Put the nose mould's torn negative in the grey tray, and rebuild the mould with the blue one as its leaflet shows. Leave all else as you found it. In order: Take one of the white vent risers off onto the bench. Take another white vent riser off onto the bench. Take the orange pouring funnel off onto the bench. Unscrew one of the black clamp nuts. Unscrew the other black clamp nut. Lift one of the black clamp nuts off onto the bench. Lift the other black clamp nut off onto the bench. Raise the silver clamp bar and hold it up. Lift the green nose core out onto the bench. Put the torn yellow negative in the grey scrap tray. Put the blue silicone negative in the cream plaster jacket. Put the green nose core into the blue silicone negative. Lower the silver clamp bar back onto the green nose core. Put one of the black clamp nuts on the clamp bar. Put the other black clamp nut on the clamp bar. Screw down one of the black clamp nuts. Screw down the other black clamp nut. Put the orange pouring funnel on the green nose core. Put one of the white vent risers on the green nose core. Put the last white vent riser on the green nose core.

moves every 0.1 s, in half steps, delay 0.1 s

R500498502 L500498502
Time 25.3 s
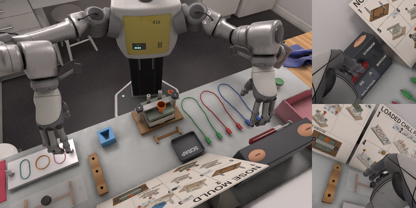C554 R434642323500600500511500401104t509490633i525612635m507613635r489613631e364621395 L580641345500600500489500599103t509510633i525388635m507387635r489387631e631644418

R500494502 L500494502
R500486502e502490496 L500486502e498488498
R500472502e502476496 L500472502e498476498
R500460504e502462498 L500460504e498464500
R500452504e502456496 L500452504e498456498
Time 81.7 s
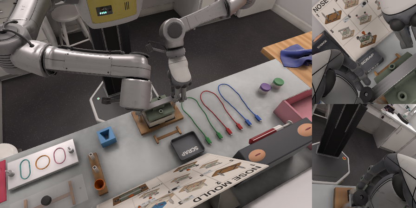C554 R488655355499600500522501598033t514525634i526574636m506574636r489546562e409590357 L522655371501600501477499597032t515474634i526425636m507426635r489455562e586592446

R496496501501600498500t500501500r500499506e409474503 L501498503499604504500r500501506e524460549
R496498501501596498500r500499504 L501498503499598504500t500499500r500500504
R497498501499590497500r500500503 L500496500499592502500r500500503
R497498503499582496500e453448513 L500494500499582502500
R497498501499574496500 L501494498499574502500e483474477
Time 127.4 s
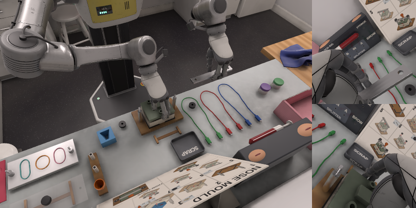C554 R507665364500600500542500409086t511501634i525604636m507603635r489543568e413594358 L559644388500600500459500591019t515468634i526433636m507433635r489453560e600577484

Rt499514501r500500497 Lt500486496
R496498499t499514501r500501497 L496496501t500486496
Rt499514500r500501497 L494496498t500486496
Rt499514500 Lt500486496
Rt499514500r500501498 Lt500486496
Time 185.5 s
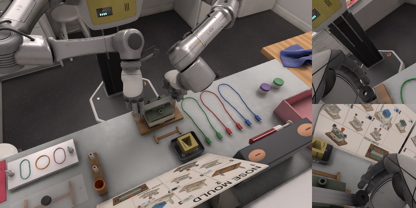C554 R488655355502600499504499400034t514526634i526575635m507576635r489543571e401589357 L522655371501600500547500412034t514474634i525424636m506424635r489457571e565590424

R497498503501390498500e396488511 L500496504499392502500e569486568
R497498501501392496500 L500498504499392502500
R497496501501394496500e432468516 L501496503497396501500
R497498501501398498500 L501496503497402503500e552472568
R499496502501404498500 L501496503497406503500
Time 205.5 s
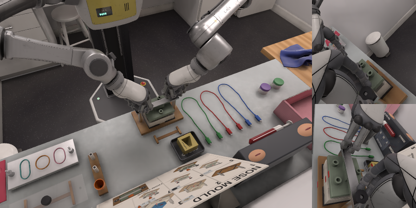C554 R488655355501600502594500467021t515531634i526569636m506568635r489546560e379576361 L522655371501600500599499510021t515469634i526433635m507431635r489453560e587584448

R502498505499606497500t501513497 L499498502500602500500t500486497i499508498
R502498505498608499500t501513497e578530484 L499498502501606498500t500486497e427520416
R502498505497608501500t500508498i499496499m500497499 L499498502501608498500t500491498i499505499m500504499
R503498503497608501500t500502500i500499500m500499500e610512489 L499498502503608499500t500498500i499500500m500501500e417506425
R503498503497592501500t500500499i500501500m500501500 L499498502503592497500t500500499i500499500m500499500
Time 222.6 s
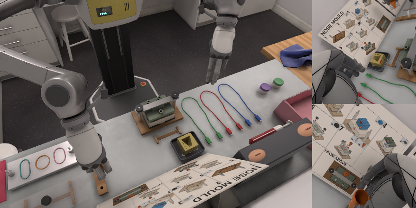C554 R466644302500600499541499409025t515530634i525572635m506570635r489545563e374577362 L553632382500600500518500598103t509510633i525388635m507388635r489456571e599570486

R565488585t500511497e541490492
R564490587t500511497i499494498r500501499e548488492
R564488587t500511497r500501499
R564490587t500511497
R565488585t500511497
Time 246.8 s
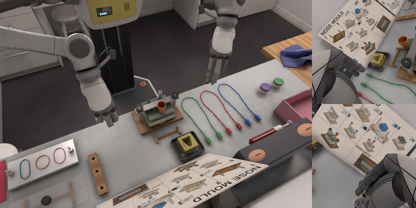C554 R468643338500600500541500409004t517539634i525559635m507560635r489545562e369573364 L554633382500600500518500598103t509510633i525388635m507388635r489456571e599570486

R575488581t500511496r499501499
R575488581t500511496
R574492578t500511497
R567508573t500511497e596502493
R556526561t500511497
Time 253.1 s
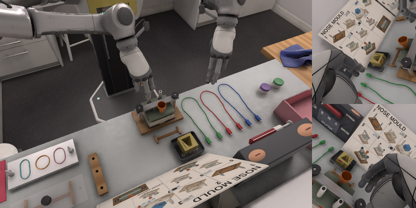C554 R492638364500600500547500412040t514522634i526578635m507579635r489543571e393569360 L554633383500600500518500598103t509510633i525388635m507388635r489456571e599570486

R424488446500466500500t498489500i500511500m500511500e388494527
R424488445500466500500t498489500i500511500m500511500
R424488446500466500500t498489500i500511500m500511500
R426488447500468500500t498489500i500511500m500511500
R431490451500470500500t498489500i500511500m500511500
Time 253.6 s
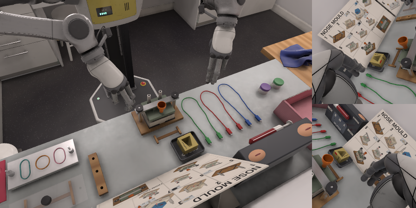C554 R471634349500600499574500433078t511504634i526598635m507598635r489543571e364567368 L554632382500600500518500598103t509510633i525388635m507388635r489456571e599570486

R442492460500476500500t498490499i500510500m500511500
R461494473500482500500
R480494486500490500500i500503499
R491496495i500501500
hold
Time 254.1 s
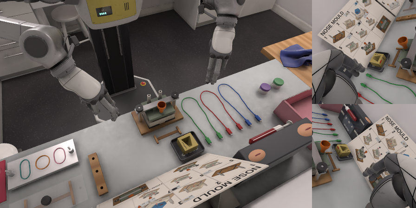C554 R458632339500600500586500449104t509490633i526611635m507612635r489543571e351565375 L553632382500600500518500598103t509510633i525388635m507388635r489456571e599570486

hold
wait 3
R499500504
hold
hold
hold
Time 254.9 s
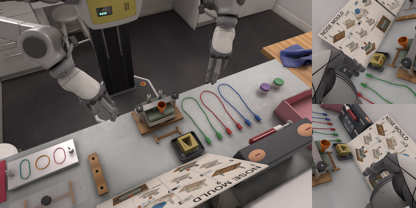C554 R458633339500600500586500449104t509490633i526612635m507612635r489543571e351565375 L553633382500600500518500598103t509510633i525388635m507388635r489456571e599570486

hold
hold
hold
hold
hold
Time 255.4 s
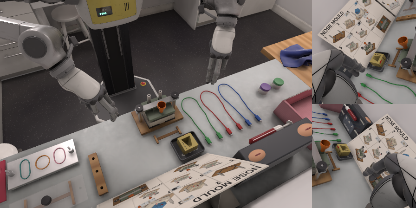C554 R458633339500600500586500449104t509490633i526612635m507612635r489543571e351565375 L553633382500600500518500598103t509510633i525388635m507388635r489456571e599570486

done
